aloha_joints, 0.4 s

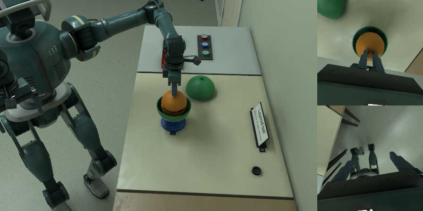R joints 135 46 -98 118 -50 97 -107, 314 -159 338, 0 0 -100, 0 -100 0, 110. L joints 116 73 -109 105 -82 94 -103, 419 385 190, 1 0 -100, 72 -70 0, 16. Torso joints 358. Base. Camera 1092 -273 1039, -54 46 -70, 66 75 -2
[2.026, 1.273, -1.904, 1.827, -1.426, 1.634, -1.806, 0.15, 2.364, 0.802, -1.702, 2.067, -0.878, 1.700, -1.868, 1.00, 0.358, 0.000, 0.000, 0.000]

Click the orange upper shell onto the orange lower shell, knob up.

[1.994, 1.283, -1.914, 1.841, -1.448, 1.598, -1.803, 0.00, 2.363, 0.802, -1.702, 2.067, -0.878, 1.700, -1.868, 1.00, 0.358, 0.000, 0.000, 0.000]
